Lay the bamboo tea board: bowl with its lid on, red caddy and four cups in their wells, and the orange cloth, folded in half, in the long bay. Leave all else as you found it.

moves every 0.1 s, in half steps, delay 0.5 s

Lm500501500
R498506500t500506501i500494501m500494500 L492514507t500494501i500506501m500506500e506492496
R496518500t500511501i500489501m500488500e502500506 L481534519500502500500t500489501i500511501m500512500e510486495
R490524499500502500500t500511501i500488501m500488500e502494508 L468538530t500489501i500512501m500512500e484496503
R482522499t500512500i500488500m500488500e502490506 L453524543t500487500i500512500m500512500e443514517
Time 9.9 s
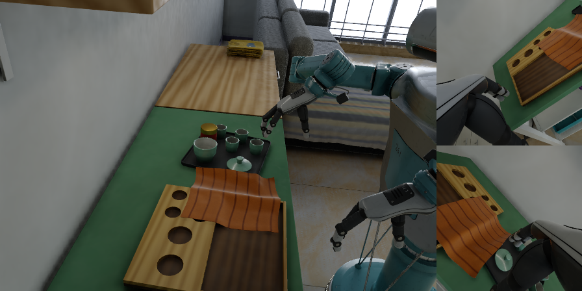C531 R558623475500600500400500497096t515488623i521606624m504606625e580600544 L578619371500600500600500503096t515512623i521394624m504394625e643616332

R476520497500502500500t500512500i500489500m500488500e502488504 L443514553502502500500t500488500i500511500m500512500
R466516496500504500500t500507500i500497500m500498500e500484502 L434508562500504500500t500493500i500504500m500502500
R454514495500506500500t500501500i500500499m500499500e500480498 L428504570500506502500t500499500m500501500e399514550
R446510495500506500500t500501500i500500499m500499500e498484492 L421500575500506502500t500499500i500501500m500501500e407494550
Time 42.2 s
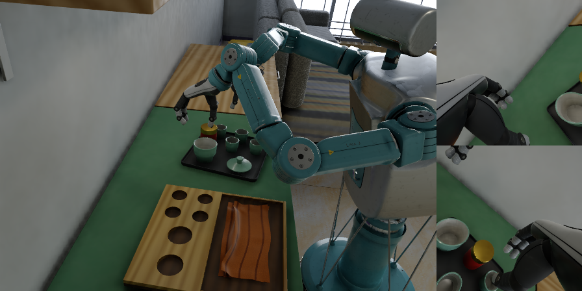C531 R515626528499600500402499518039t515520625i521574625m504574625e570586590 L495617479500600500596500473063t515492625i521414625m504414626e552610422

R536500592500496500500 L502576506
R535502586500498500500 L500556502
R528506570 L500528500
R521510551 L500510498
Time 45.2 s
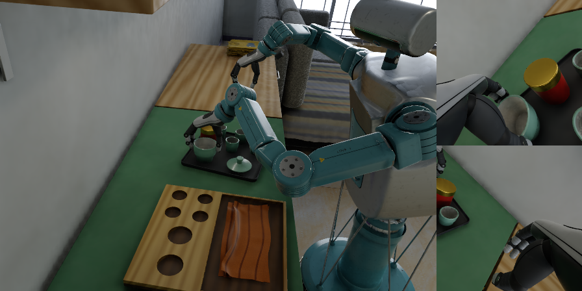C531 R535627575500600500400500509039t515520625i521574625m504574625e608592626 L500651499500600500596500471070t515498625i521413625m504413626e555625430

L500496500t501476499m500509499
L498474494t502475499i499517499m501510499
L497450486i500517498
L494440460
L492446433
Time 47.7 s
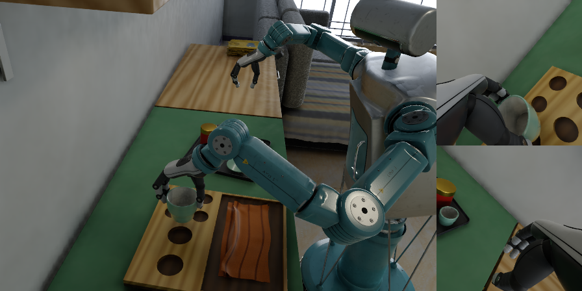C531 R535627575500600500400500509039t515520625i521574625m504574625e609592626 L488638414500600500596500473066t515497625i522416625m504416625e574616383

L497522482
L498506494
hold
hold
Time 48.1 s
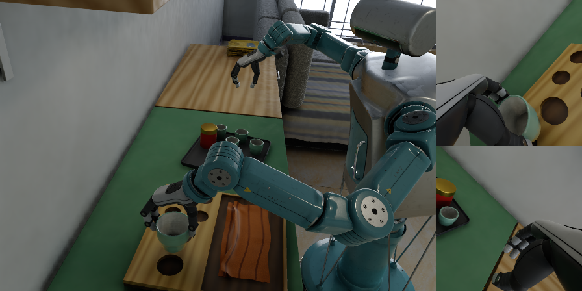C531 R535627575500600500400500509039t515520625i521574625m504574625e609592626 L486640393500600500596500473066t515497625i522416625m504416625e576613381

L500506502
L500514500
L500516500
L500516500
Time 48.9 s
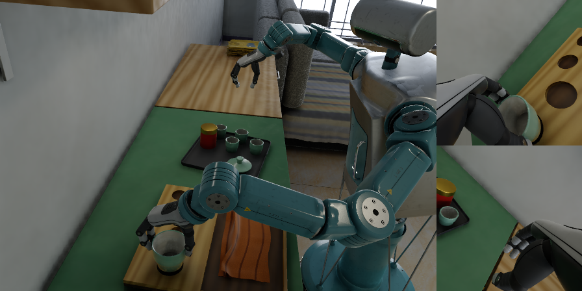C531 R535627575500600500400500509039t515520625i521574625m504574625e609592626 L485646387500600500596500473066t515497625i522416625m504416625e577615381

hold
hold
L500502500t500487500i500508499m500504499
Lt499500500i500501500m500501500
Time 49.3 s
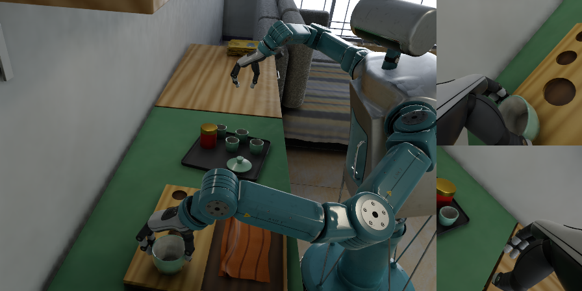C531 R535627575500600500400500509039t515520625i521574625m504574625e609592626 L485649387500600500596500474066t516497625i522416625m504416625e577616381

Lt500501500i500499500m500499500
Lt500501500i500498500m500498500
Lt500501500i500498500m500497500
Lt500502500i500497500m500497500
Lt500508500i500490500m500489500
Lt499506500
Lt499502500i500493500
Lt499497500
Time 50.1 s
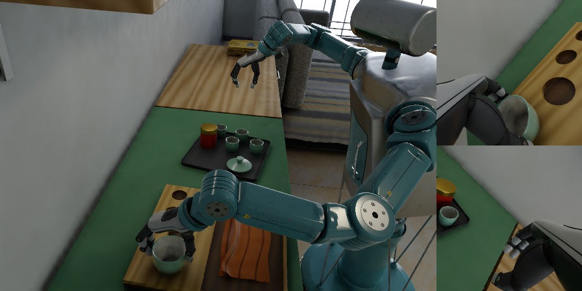C531 R535627575500600500400500509039t515520625i521574625m504574625e609592626 L485650387500600500596500474071t516500624i521414625m504414625e577616381

L502486506
L507464518
L518456541m501501500
L530464572500502500500
L539480591t500495500i500505500m500505500
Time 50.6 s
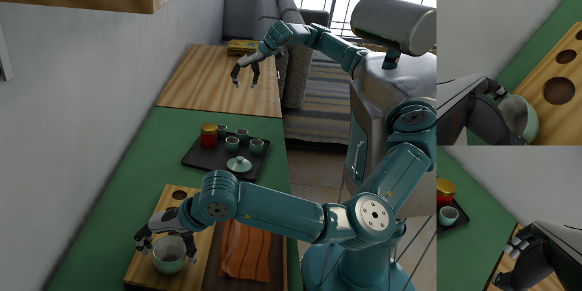C531 R535627575500600500400500509039t515520625i521574625m504574625e609592626 L485650387500600500596500474087t516506624i521404625m504404625e577616381

L540492599502504500500m500505500
L542498601t500490500i500510500m500510500
L542500601500504498500t500498500i500502500m500501500e498506502
L540500601500506498500t500492500i500506500m500503500
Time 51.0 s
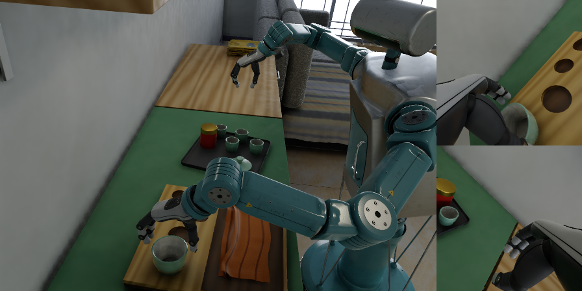C531 R535627575500600500400500509039t515520625i521574625m504574625e609592626 L487644392500600500596500474084t515503624i521403625m504403625e578615380

L540500601502506498500t500497500m500503500
L542500601502506500500t500492500i500510500m500510500
L542500599500506500500t500489500i500512500m500512500
L540500599500506498500t500489500i500511500m500512500
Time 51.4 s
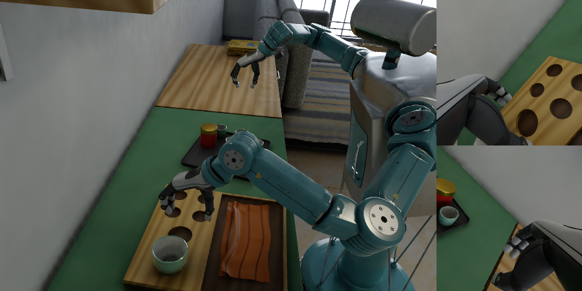C531 R535627575500600500400500509039t515520625i521574625m504574625e609592626 L495641413499600500596501472073t515497624i521409625m504409625e581617378

L540500601500506498500t500492500i500505500m500505500
L540500601500506500500t500497500i500503500m500504500
L542500599500506500500t500501500i500501500m500501500
L542500599502506500500t500495499i500505499m500503499
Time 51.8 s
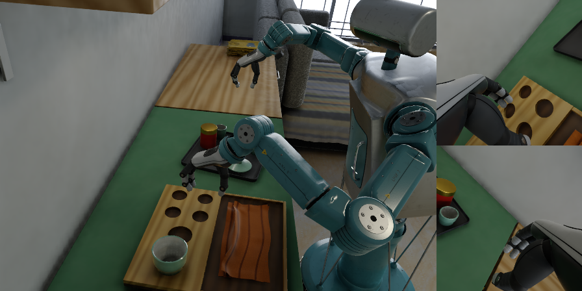C531 R535627575500600500400500509039t515520625i521574625m504574625e608592626 L504641435499600500595500468061t515491625i521416625m504414625e578619381

L540500601502506500500t500499500i500501500m500501500e462506564
L540506599t500496500i500502500m500502500
L540514597500502500500t500501500i500498500m500500501
L533526578500502500500i500499500
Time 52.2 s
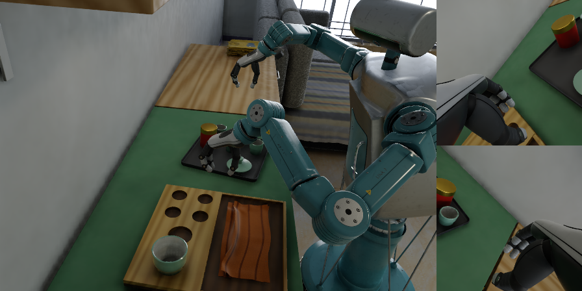C531 R535627575500600500400500509039t515520625i521574625m504574625e608592626 L513641456500600500593500464041t515481625i521426625m504425625e570623391

L521538551
L511536525
L504518508
hold
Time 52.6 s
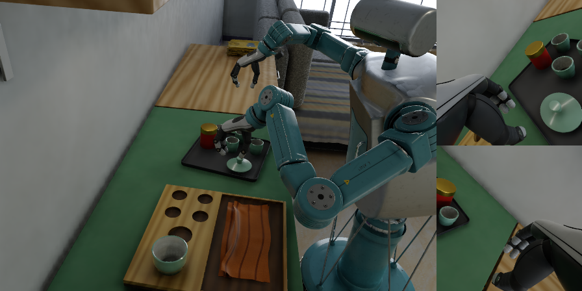C531 R535627575500600500400500509039t515520625i521574625m504574625e608592626 L522641478500600500592500460036t515479624i521428625m504427625e562625405

hold
hold
hold
hold
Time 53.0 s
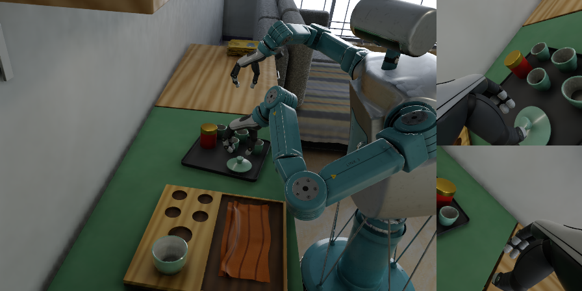C531 R535627575500600500400500509039t515520625i521574625m504574625e608592626 L528648490500600500592500460038t515480624i521427625m504427626e560629414

L500500498
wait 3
L500516500
L500530500
L500532500
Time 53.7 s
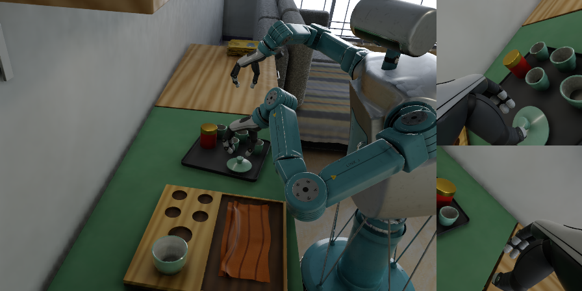C531 R535627575500600500400500509039t515520625i521574625m504574625e608592626 L528649490500600500591500460038t515480624i521427625m504427626e560630414

L500528500
L500518500
hold
hold
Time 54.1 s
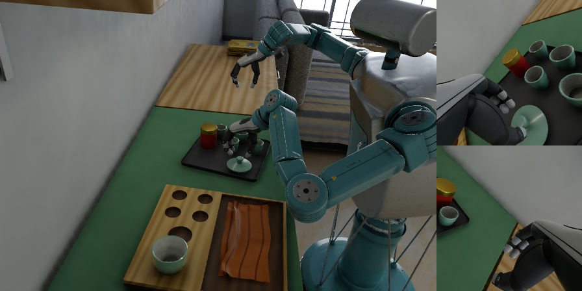C531 R535627575500600500400500509039t515520625i521574625m504574625e608592626 L528651490500600500591500460038t515480624i521427625m504427626e561630413

Lt500498500i500502500m500504499
Lt500495500i500504500m500506499
Li500504500
Lt500496500i500504500m500505500
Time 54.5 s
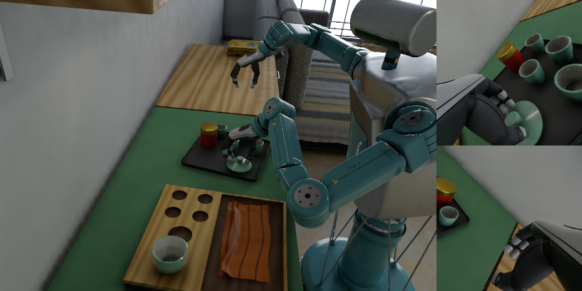C531 R535627575500600500400500509039t515520625i521574625m504574625e608592626 L528656490500600500592500460038t515480624i521427625m504427626e563633413

Lt500496500i500504500m500504500
Li500504500m500504500
Lt499496500i500504500m500504500
Lt499496500i500504500m500504500
Lt500496500i500504500m500504500
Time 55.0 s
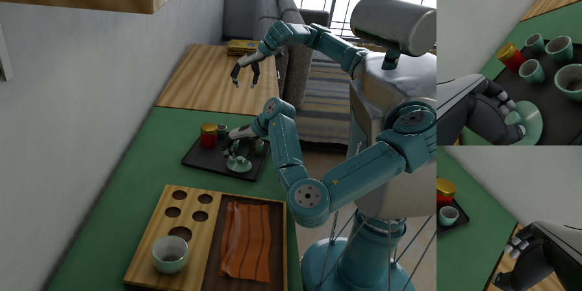C531 R535627575500600500400500509039t515520625i521574625m504574625e608592626 L528656490500600500591500460030t516476624i521430625m504432625e563633413

Lt500496500i500504500m500504500
Lt500501500i501500500m500505500
Lt500496499i500502499m500500499
Lt501490497i500505498m500501499
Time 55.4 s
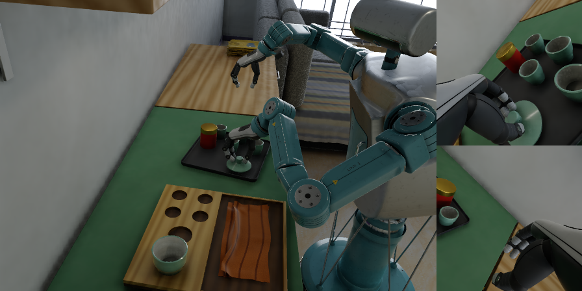C531 R535627575500600500400500509039t515520625i521574625m504574625e608592626 L528656490500600500591500460022t516473624i521435625m504436625e563633413

Lt501487496i499507498m500501498
Lt501489497m500503499
L500494500m500504499
L500472500i500508498
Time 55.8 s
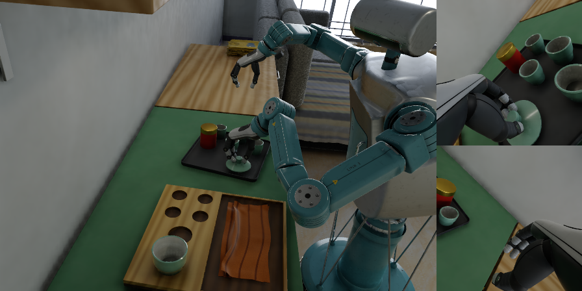C531 R535627575500600500400500509039t515520625i521574625m504574625e608592626 L528656490500600500591500460017t515471625i521438625m504441626e563633413

L500448500
L498424496t501489497e475456509
L495408488t501487496i499508497m500504498
L486412467t501486496i499509497
L477428445
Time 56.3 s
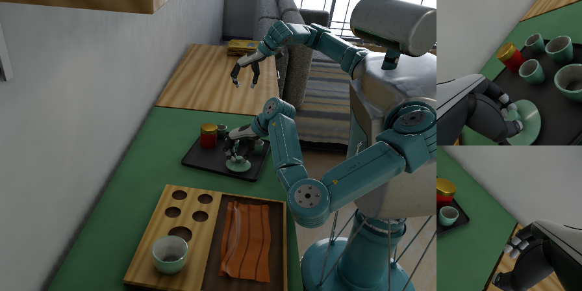C531 R535627575500600500400500509039t515520625i521574625m504574625e608592626 L528655490500600500592500460015t515468624i521438625m504440625e563633413

L469452424500498498500
L465476412t501486496
L464492406500498500500
L462498405
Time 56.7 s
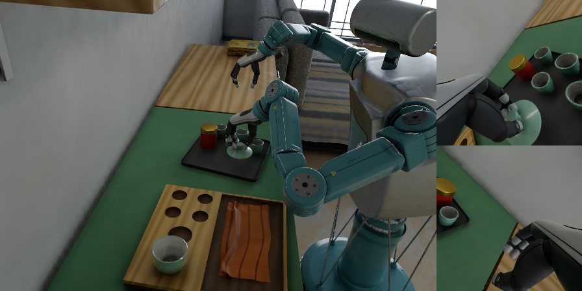C531 R535627575500600500400500509039t515520625i521574625m504574625e608592626 L527640489499600500591501460014t515469624i521438625m504440625e558625414

L462500405500498500500
L462500405
L462500405498498500500
L462500405498496500500
